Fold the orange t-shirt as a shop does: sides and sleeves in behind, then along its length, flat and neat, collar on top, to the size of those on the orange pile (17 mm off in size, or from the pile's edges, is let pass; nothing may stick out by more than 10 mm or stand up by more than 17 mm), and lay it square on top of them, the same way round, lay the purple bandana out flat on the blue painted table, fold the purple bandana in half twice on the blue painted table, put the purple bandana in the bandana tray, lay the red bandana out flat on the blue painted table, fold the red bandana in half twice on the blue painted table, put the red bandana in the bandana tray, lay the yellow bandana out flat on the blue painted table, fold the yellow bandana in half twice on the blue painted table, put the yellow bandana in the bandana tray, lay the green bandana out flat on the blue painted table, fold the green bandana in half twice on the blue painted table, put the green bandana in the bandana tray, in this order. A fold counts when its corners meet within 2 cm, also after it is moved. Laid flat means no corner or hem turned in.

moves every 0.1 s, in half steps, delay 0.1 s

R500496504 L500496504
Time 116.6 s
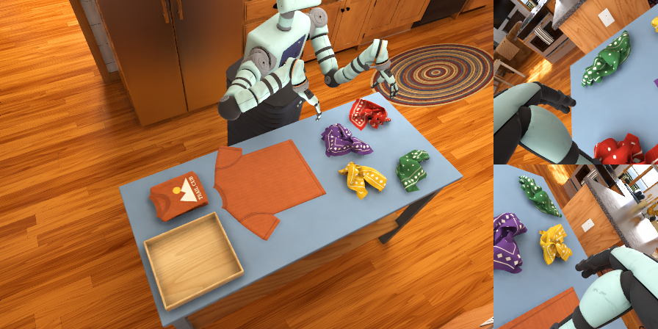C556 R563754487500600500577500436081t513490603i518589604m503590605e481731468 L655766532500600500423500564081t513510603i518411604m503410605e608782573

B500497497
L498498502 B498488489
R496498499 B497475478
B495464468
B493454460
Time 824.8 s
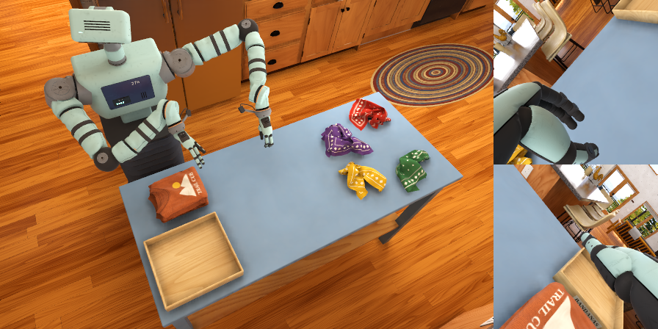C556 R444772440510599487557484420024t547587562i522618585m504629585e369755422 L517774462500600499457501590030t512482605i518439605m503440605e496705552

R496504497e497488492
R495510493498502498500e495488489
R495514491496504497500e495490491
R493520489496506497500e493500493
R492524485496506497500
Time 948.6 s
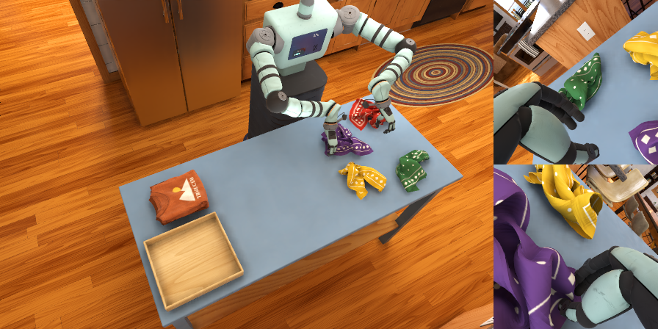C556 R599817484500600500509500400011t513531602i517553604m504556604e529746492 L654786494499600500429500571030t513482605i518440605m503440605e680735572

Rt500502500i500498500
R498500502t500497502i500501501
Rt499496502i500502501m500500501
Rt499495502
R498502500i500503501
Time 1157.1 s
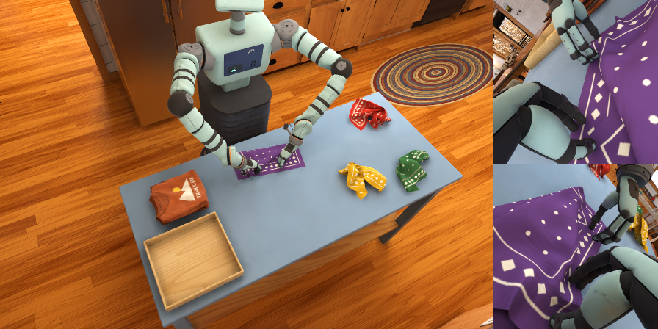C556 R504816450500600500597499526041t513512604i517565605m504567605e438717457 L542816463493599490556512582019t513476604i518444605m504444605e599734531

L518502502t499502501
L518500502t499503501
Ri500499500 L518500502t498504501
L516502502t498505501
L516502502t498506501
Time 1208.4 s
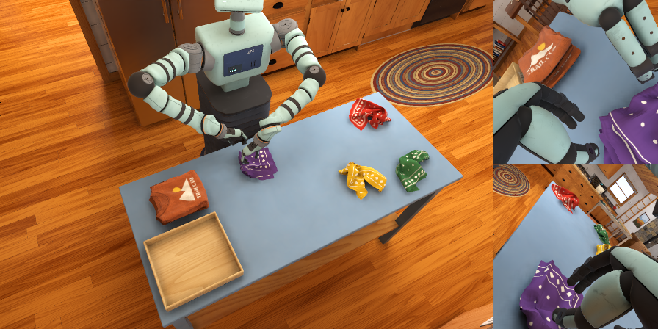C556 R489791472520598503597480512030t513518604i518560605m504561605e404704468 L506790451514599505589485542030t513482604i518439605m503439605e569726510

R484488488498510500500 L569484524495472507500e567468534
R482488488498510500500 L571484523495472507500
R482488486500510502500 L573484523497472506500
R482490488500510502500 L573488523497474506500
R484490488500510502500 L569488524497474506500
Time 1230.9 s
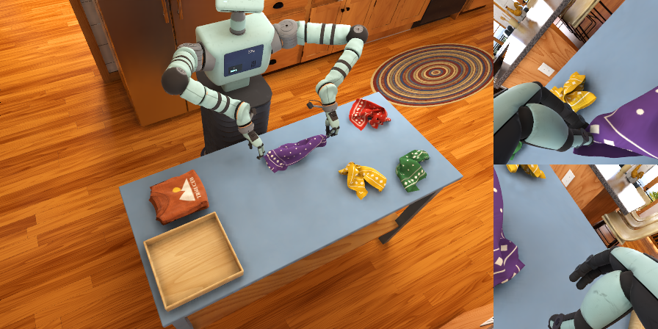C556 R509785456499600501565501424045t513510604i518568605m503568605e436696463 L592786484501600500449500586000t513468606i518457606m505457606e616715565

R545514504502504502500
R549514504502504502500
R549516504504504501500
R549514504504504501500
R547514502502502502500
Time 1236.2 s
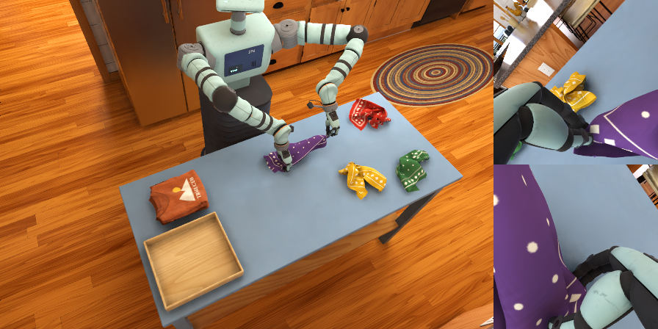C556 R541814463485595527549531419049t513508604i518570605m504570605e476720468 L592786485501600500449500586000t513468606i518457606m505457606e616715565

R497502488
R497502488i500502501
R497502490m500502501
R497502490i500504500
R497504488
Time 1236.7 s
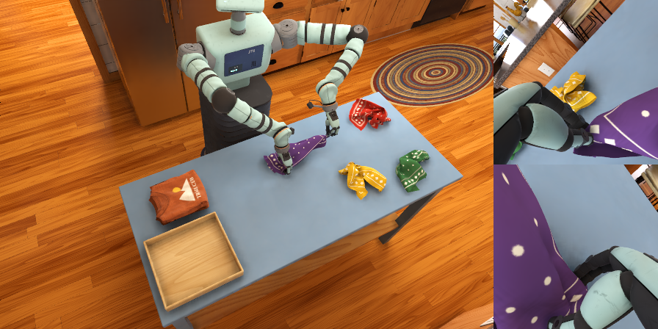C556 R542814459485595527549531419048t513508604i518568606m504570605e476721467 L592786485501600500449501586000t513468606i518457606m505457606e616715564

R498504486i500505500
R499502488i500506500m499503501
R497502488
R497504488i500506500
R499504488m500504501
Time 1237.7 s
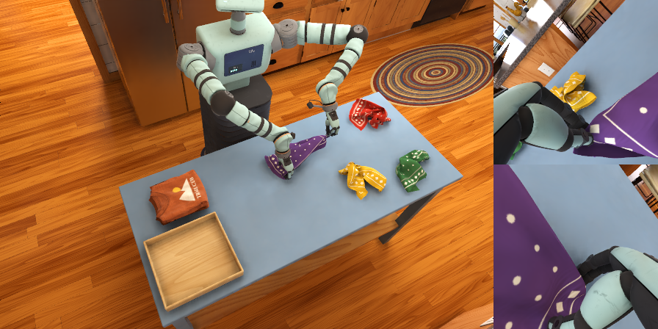C556 R542814453485595526549530419049t513508604i518570606m503570605e475724466 L592786485501600500449501586000t513468606i518457606m505457606e616715564

R497502488
R497504492m500504500
hold
hold
Ri499503501m499503501
hold
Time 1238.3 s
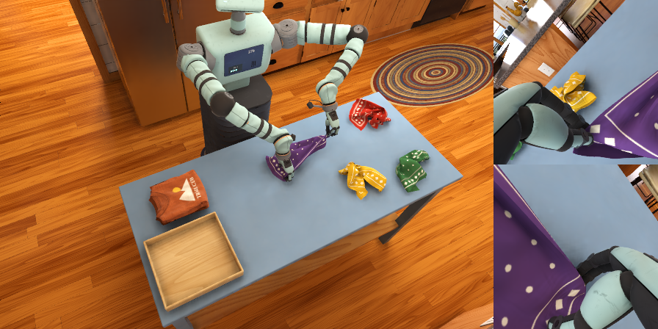C556 R542814451485595526549530419051t513508604i518572605m503571605e474725466 L592786485501600500449501586000t513468606i518457606m505457606e616715564

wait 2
Ri500502500
R494504501500500500500
R494502501498496500500m500502501
R494502501496492499500
R492504501493490495500i501502500
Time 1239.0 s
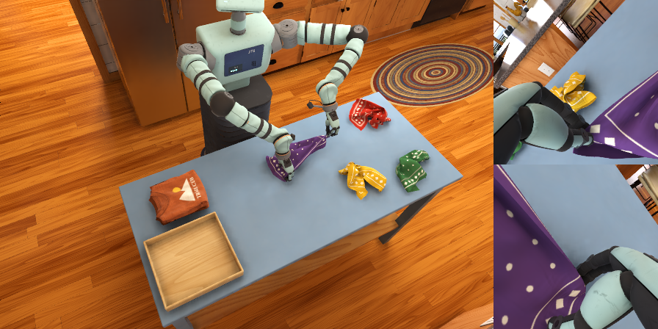C556 R542814451485596524551529419050t513508604i517572606m503571606e474725466 L592786485501600500449500586000t513468606i518457606m505457606e616715564

R492504499493488493500m501502500
R492502499491486493500i501501500
R490502501489484493500
R490502501489484493500
R492502501491484493500
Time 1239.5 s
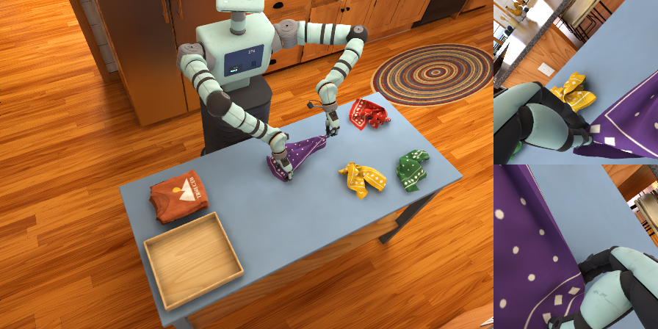C556 R541815450489598514563518424051t513508604i518573606m504571605e471723464 L592786484501600500449500586000t513468606i518457606m505457606e616715565

R492500501491486493500i500499499m499502500
R492500501493490495500
R494500501496494497500i500498500
R496500500498496498500
Rm499500500
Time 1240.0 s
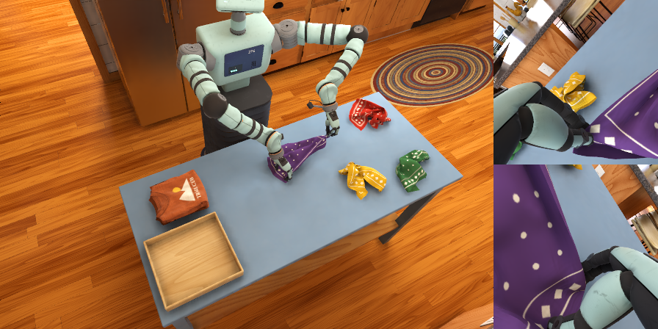C556 R540815450493600506571510430051t513508604i518571605m503572605e468723463 L592786484501600500449500586000t513468606i518457606m505457606e616715565

hold
Rm500499500
Rt500502500i500499500
R498500500500500498500
R500502498t500506500i499496500m500498500
R500500498t500510500i499494500m500497500
R502500498t500512499i499493499m500496500
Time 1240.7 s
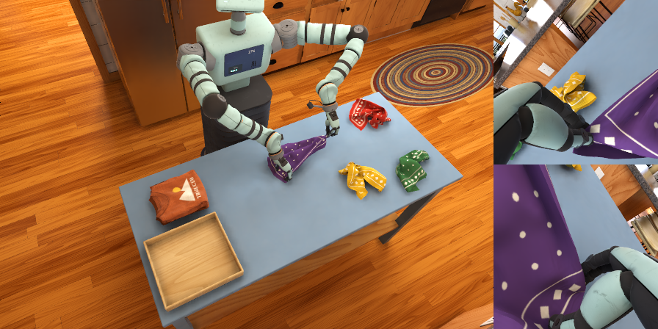C556 R541816449494600506572509431045t513512604i518568605m503570605e467724463 L592786485501600500449500586000t513468606i518457606m505457606e616715565

R503500496t500511499i500493499m500496500
R496498500t500499500i500498500
R495496505t500497501i500499501m500496501
hold
Rt500502500i500499500m500501500
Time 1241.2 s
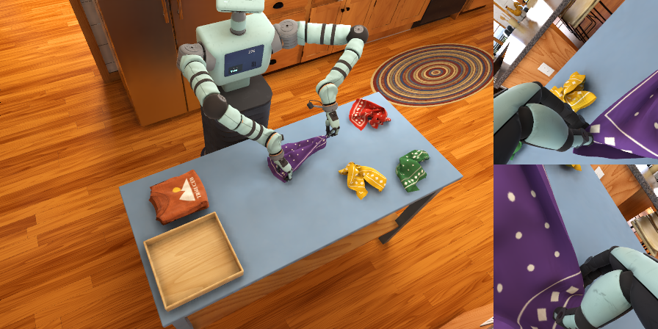C556 R541816449494600506571509431032t513518604i517562605m503564605e468724463 L592786484501600500449500586000t513468606i518457606m505457606e616715565

Rt500508499i500495499m500499500
Rt500499500i500499500m500498500
Ri500501500
Rt500498500i501500500m500499500
R498498500t500499500
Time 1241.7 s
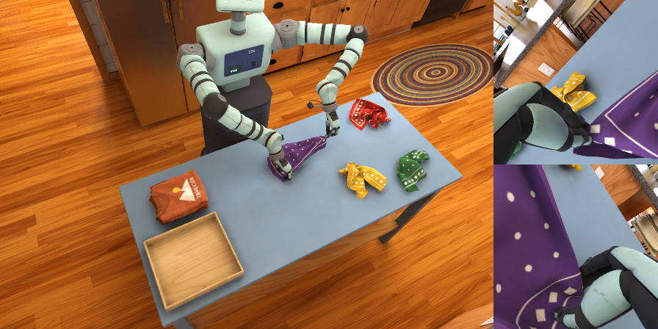C556 R541816449494600506571509431030t513519604i517561605m503562605e468724463 L592786484501600500449500586000t513468606i518457606m505457606e616715565

R500500498t500505500i500496500m500499500
R501500496t500502500i500498500m500497500
R501498496t500504500i500496500m500496500
R501498496t500504500i500496500m500496500
R504498498m500496500
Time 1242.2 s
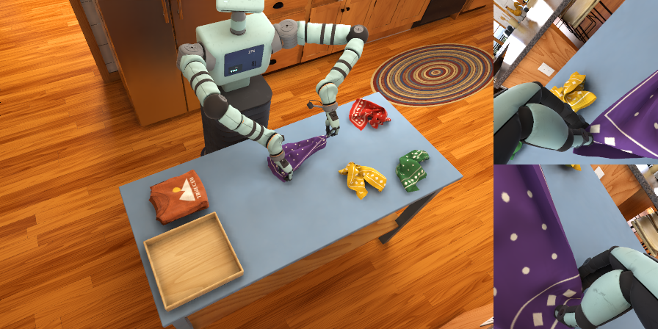C556 R542816448494600506571509431023t513522604i518557605m504558605e468725463 L592786485501600500449500586000t513468606i518457606m505457606e616715565

R504498498t500503500i500496500m500497500
R501498496t500503500i500496500m500497501
R501498496t500503500m500497501
R501498496t500504500i500496500m500497500
Rt500504500i500496500m500496500
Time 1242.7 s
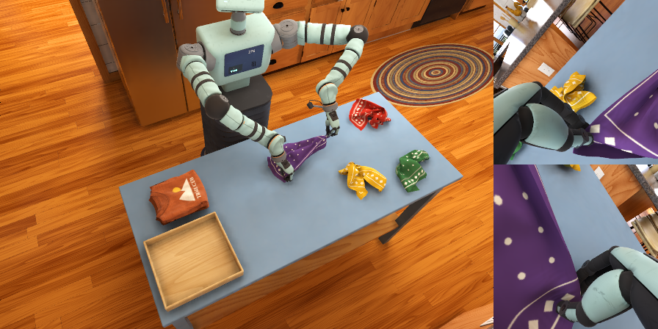C556 R543816446494600506572509431012t513527604i518550605m504552605e469725463 L592786485501600500449500586000t513468606i518457606m505457606e616715565

Rt500504500m500496500
R498500502t500504500i500496500
Rt500504500i500496500m500496500
Rt499504500i500496500m500496500
Rt500505500i500496500m500496501
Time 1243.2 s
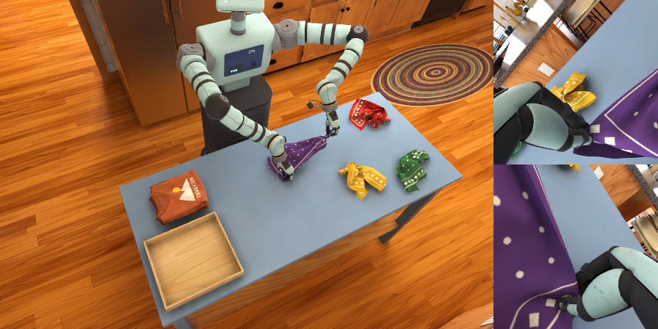C556 R544816446494600506571509431002t513531605i518545605m504547605e470726464 L592786484501600500449500586000t513468606i518457606m505457606e616715565

Rt500506500i500495500m500496501
Rt500507499i500495499m500496500
R496500502t500503499i500494498m500495500
Rt500507498i499495498m500499499
Rt500513497i499493498m500498499
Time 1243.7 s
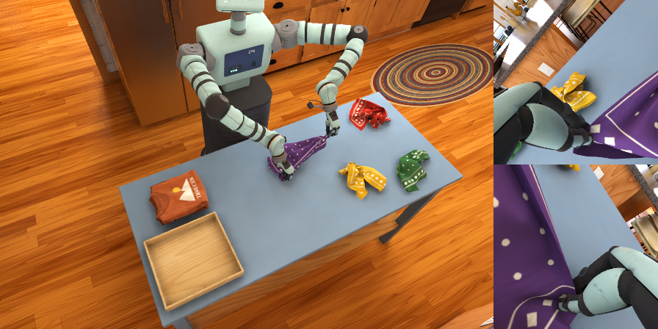C556 R544816446494600506571509431000t513530606i519542606m504542606e470726464 L592786484501600500449500586000t513468606i518457606m505457606e616715565

R496498502t501518495i498492497m500497498
Rt501519494i498491496m500496498
hold
hold
hold
hold
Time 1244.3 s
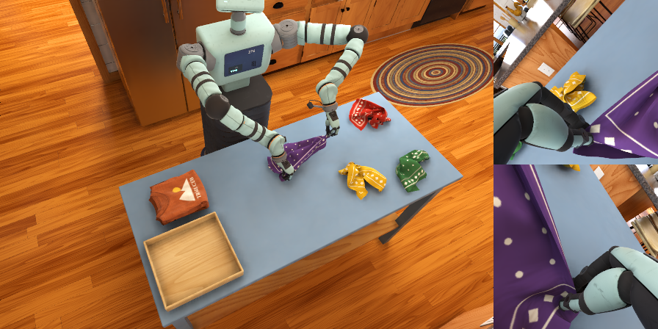C556 R544816446494600506571509431000t512532606i517545606m503542605e470726464 L592786484501600500449500586000t513468606i518457606m505457606e616715565

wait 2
Rt503523491i500484494m501494497 Lt502474488
Rt503527489i499481492m501492496 Lt502473488i498516492
Rt504527488 Lm499510494
R496498500t504528488
R496492500 L496494500
R494482503498502498500 L496492502m502509495
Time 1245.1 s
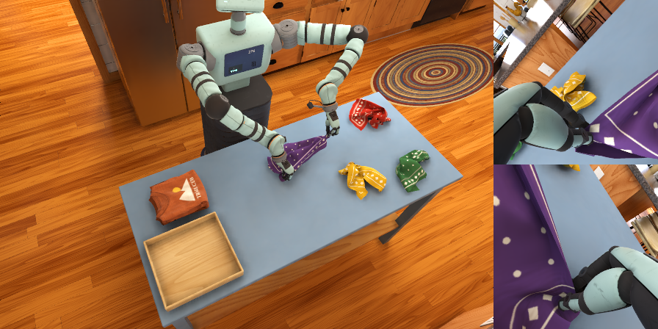C556 R543816446494600506571509431000t512532606i519543606m503542606e470726464 L592786484501600500449500586000t513467605i518457606m502460605e616715565

R491468505498504496500 L496488502
R489456507498506496500 L496482502
R487446510496508497500 L497478504m502505497
R485440510496508497500 L497478504
R481436510496508497500 L496476502
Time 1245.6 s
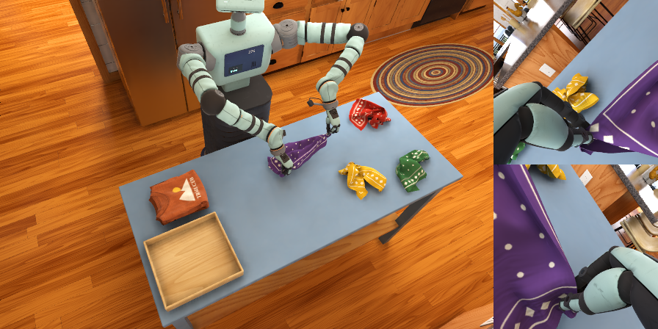C556 R541805447497600503568504427000t512532606i519543606m503543606e466719462 L591783485501600500449500586000t514467605i518457606m503461604e616714566

R481434510498510496500e486450504 L494474503
R481436510498510496500 L495472505500500502500
R481440510496508499500 L495470505m500508496
R479444511498508498500 L493470505
R477444511500510500500 L488468503
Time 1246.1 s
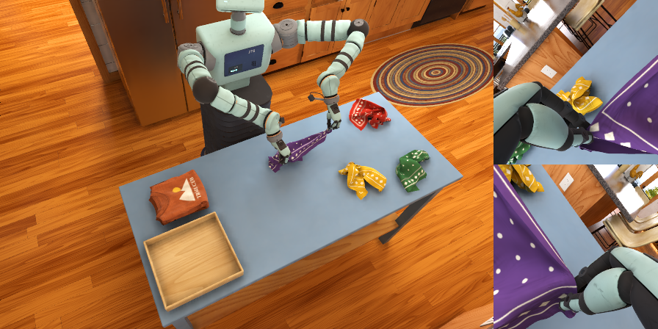C556 R537789450500600500561500421000t512532606i519543606m503543606e460705463 L591776486500600500449500586000t514467605i519457606m503460605e616711568

R473444509500510500500t504528488 L482462502500498500500
R469444510500510500500 L476458503
R465442510500510502500 L472452501
R463440511500508502500e470454516 L468450502502498500500
R461442513502508500500e468454518 L466450502
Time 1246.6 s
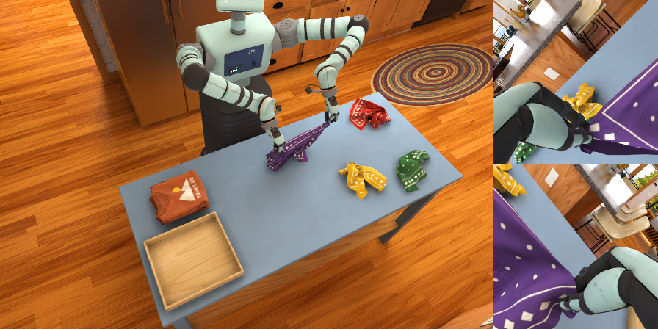C556 R529773452500600499554499416000t512532606i519543606m503543606e453693466 L586765486500600500448500585000t514467605i518457606m503461604e615706568

R461444511502510500500 L464450502500498500500
R461446511500510500500 L464452502
R461448511500508502500 L464454502500498500500
R463450511500508502500 L466456504
R465452510500508500500 L470458504500498500500
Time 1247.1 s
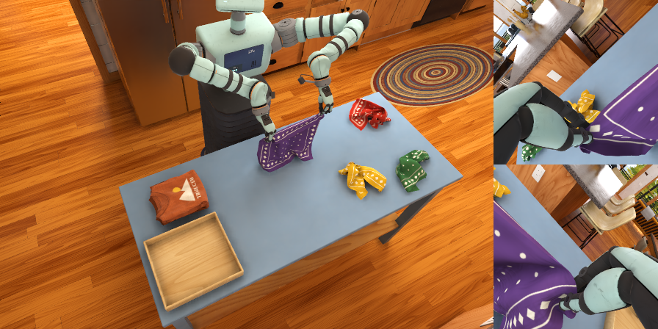C556 R519759455500600500547500412000t512532606i519543606m503543606e442681471 L576753487500600500446500584000t514467605i518457606m503461604e611699564

R467454510500508500500 L472462505
R467454512500508502500 L470464506
R467454512500508502500 L469462508
R465452512500508500500 L469462508500498500500
R465452512500508500500 L469462508
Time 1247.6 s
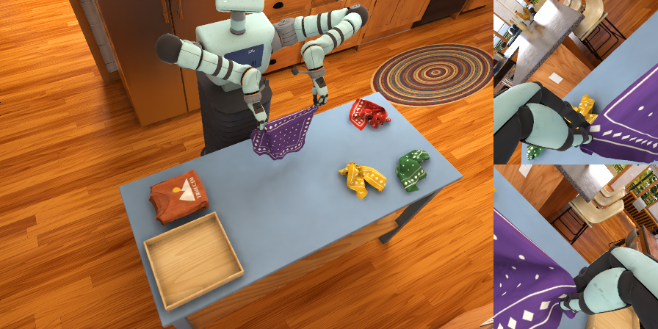C556 R510746458500600500540499408000t512532606i519543606m503543606e432674477 L568743488500600500445500584000t514467605i518457606m503461604e608692562

R465454512500508500500 L469464508
R467458512500508500500 L471466510
R469462512500506502500 L473470509
R475466509500506502500 L477474507
R479472507 L481478506500498500500
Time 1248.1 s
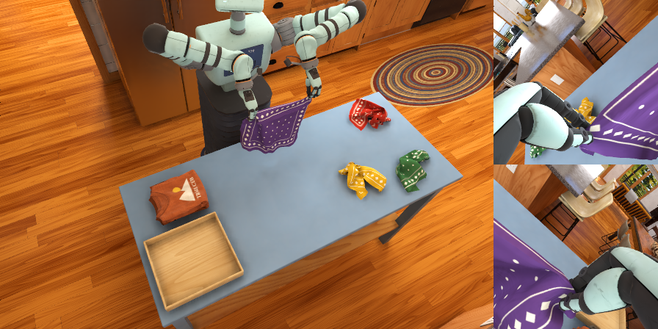C556 R502736461500600499534499406000t512532606i519543606m503543606e422669483 L561735490500600500445500583000t514467605i518457606m503461604e604686560

R485480506500504500500 L487484506
R491486505 L490488503
L496492502
R498496502
hold
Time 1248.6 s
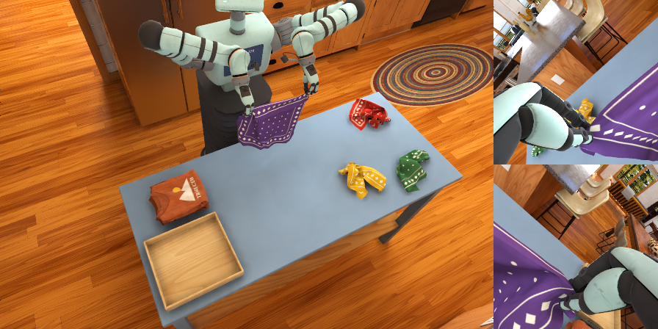C556 R499732462500600500531499405000t512532606i519543606m503543606e419668485 L558731490500600500444500583000t514467605i518457606m503461604e602683559

hold
hold
hold
hold
hold
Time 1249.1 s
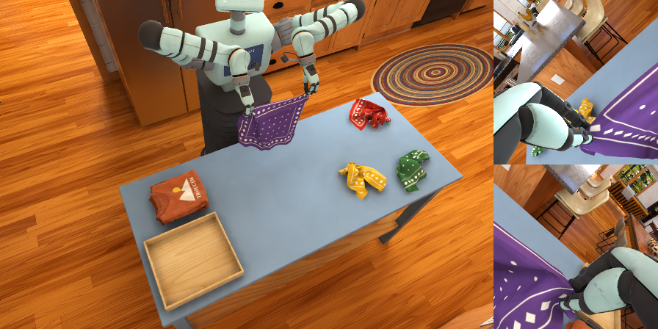C556 R499732462500600500531500405000t512532606i519543606m503543606e418668486 L558731490500600500444500583000t514467605i518457606m503461604e602683560

hold
hold
hold
hold
hold
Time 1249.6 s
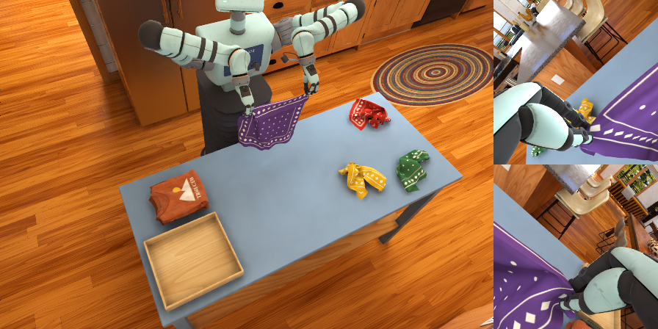C556 R499732462500600500531500405000t512532606i519543606m503543606e418668486 L558731490500600500444500583000t514467605i518457606m503461604e602683560

hold
hold
hold
hold
hold
hold
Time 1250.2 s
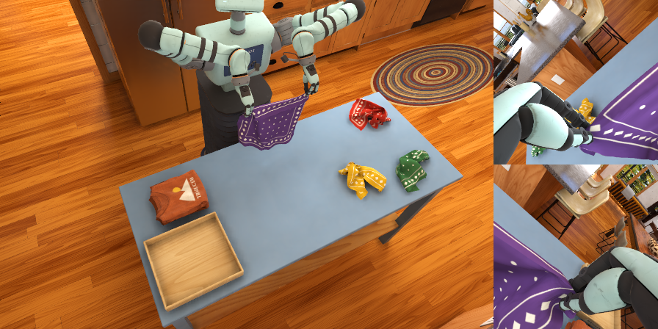C556 R499732462500600500531500405000t512532606i519543606m503543606e418668486 L558731490500600500444500583000t514467605i518457606m503461604e602683560

hold
R497500506 L497500506
R495504511502500500500 L495504511
R494508515 L494510515502500500500
R492514519502500502500 L492514519
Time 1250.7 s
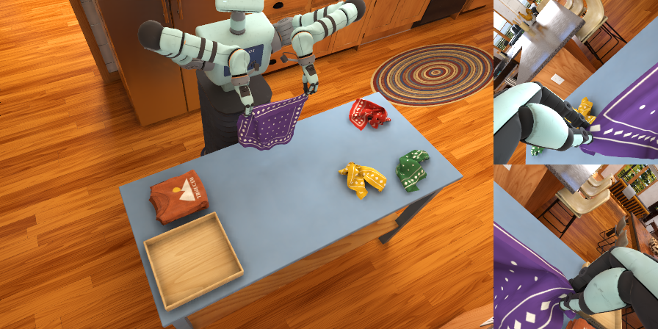C556 R498733463500600500531500405000t512532606i519543606m503543606e418668486 L558732492500600500444500583000t514467605i518457606m503461604e602683560

R489518522504500501500 L489518524502500502500
R487520524504500501500 L487522526
R487524526 L489526526502500502500
R487526526502502502500 L489528526504500501500
R489526524504502501500 L489528526
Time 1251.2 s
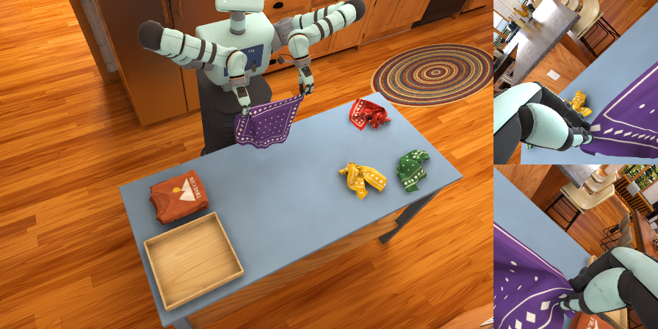C556 R495739469499600503531503405000t512532606i519543606m503543606e418668485 L555739498499600502444497583000t514467605i518457606m503461604e602684560

R491526521504500501500 L491528521502500502500
R494526517 L494526515
R495524511 L495522511
R497520504 L497520506
R498518500 L500520500
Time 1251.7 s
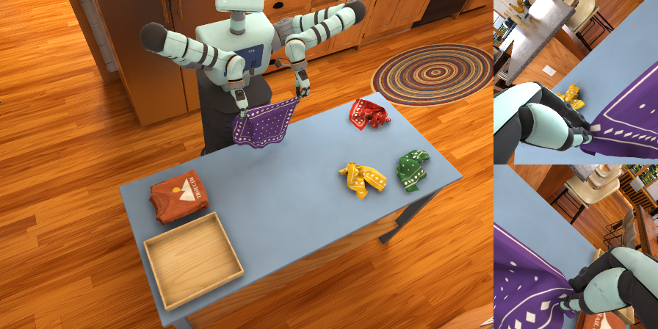C556 R494747473498600505530505405000t512532606i519543606m503543606e420669484 L553747502498600504444496583000t514467605i518457606m503461604e603685559

R502520498 L502520498
R503520496 L501518496
R503520494 L503520494
R503520492 L505520491
R505522489 L505522489
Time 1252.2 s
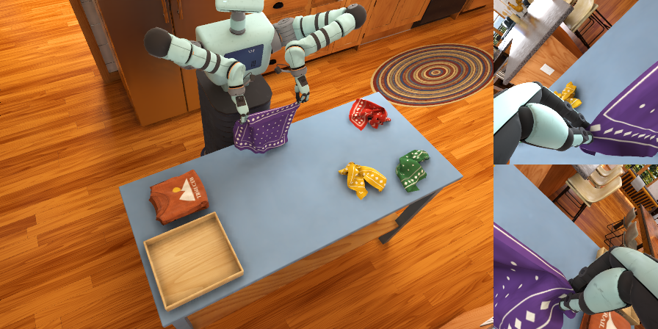C556 R494753471498600505530506405000t512532606i519543606m503543606e423671481 L554753500498600504444495583000t514467605i518457606m503461604e604688556

R506522485 L506524485
R510524481 L510526481
R511526476 L513526476
R513528472 L515526472
R514528470498500498500e522518483 L514526470
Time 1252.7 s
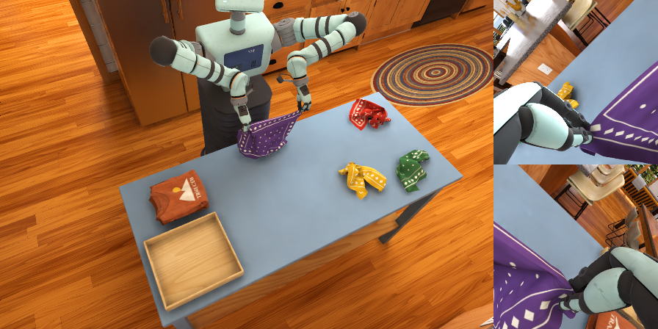C556 R497761466498600505531506405000t512532606i519543606m503543606e428675476 L557761494498600504444495583000t514467605i518457606m503461604e605694552

R514528470e522520483 L514528470498500498500
R514528470498500498500 L514530470
R514530468 L514530470496500499500
R514532468496500499500 L516532468
R516534466 L518534466496500499500
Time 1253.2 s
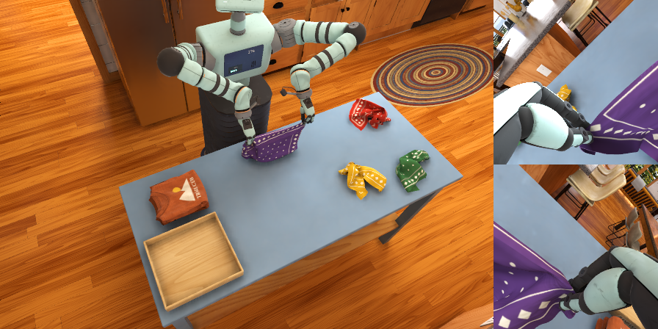C556 R502770456499600504530504405000t512532606i519543606m503543606e433682471 L562770485499600503444497583000t514467605i518457606m503461604e606702547

R518536464496500499500 L518534464496500497500
R518536464496500497500 L518534464496500497500
R518534464494500497500 L518534464494500497500
R516532464494500497500 L518532466494500497500
R516530468494500497500 L516530468494500497500
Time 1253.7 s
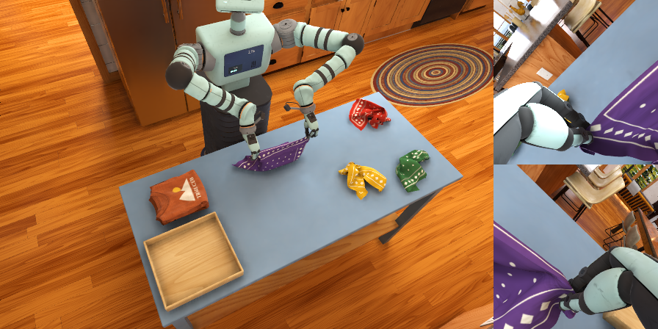C556 R507781445500600500531500405000t512532606i519543606m503543606e439691465 L567781474501600499444501583000t514467605i518457606m503461604e606711542

R516528468492500497500 L516528468491500495500
R516524468490500497500 L516526468491502493500
R514522468487500496500 L514524468489502493500e490522481
R514522470483500494500 L514522468487500492500e490524481
R514522470481500492500 L514520470485500490500
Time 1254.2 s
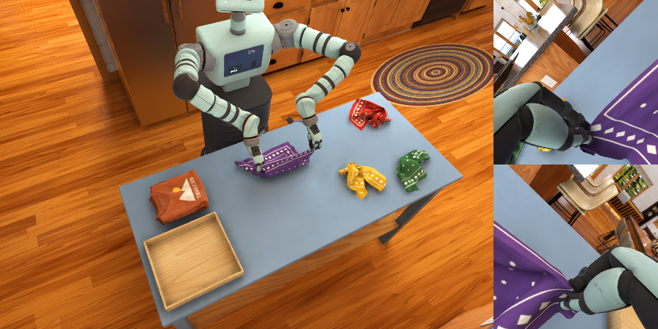C556 R512789435503599490530490405000t512532606i519543606m503543606e444700461 L572789464506599491445511583000t514467605i518457606m503461604e604718538

R515520472483500494500 L513518472483500490500
R513518474483500494500e520530496 L511518474483500490500
R511516476481500494500 L511518476485500490500
R510516481481500492500 L509516479482500488500
R510514481479500493500e505548491 L510514481480500488500
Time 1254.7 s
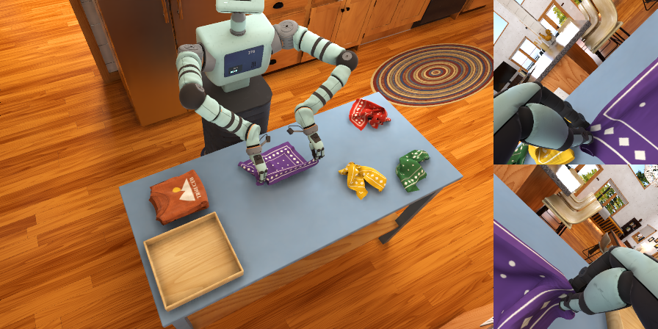C556 R516795427508596474529473408000t512532606i519543606m503543606e449709459 L576795456516596477447528580000t514467605i518457606m503461604e603726535

R510516481477500493500e499560490 L510514481480500488500
R508516483477500493500e493566491 L506514483480500486500
R506514485479500493500e491562493 L506514485482500486500
R506510487481500492500e500548498 L506510487483500490500
R505508491485500494500e502536500 L505508491487500492500
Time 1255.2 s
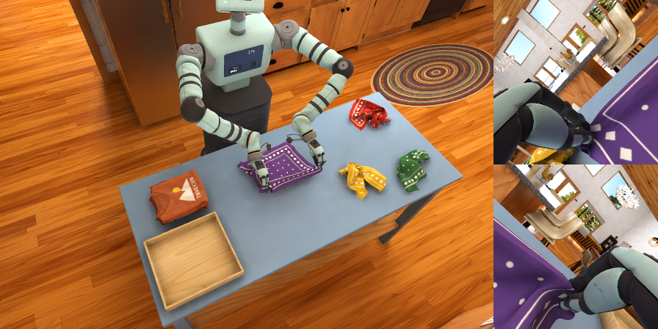C556 R519799421514588455527453416000t512532606i519543606m503543606e448723457 L579799450527588461451547573000t514467605i518457606m503461604e600735532

R501504496490500497500e498528500 L503504496491500493500
hold
L498496500
R500498502
hold
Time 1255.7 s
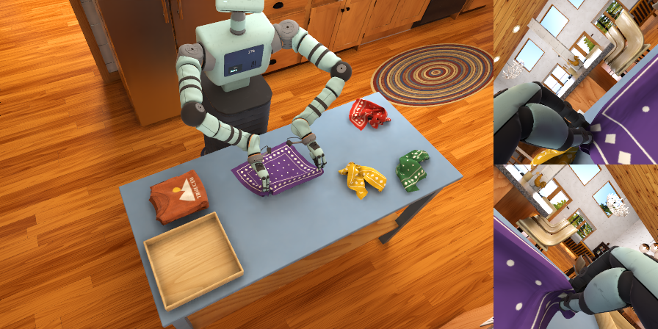C556 R519800420516585450526448419000t512532606i519543606m503543606e448729457 L579800448530585456453553571000t514467605i518457606m503461604e599738532

hold
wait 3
R498500502 L500500502
R498504500 L500504502
R498510500 L500510502
R500514500 L500514500
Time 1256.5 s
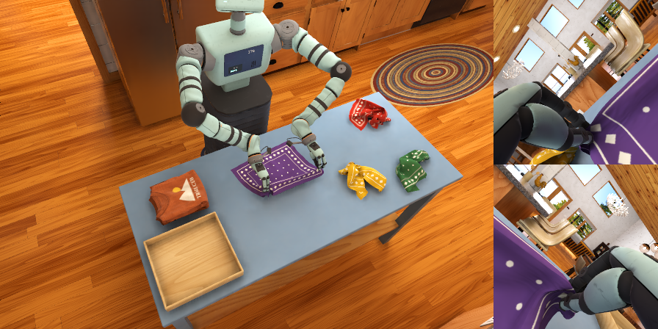C556 R520801420516585450526448419000t512532606i519543606m503543606e448730457 L579801448530585456453553571000t514467605i518457606m503461604e599738532

R500516498498500498500 L500516500
R500516498 L500518500
R500516500 L500518500
R502516500 L500514500e491508493
R500514500502498500500e496524502 L500512500500500502500e493504493
